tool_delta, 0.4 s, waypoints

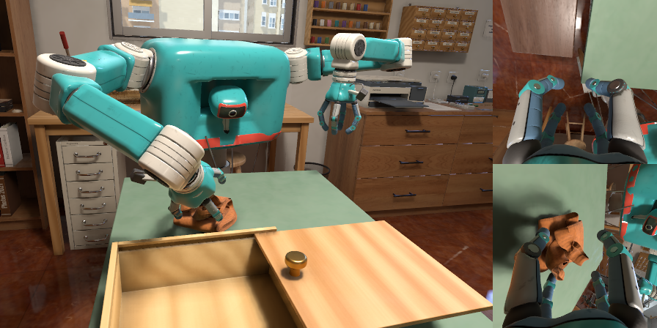R -75 291 634, 9 62 78, 74 -57 36, 93, tips 0 -57 128, 52 0 129, 0 50 129, -53 0 128. L 261 222 963, 0 100 1, -45 1 -89, 47, tips 0 30 123, 30 0 123, 0 -30 123, -30 0 123. Base. Camera 362, 2 33 94, 100 -5 0

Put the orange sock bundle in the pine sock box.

R511513472523491481533t500484495i521500495m500523494r481500495 L500500500500500500501t500500500i500500500m500500500r500500500 B500500500
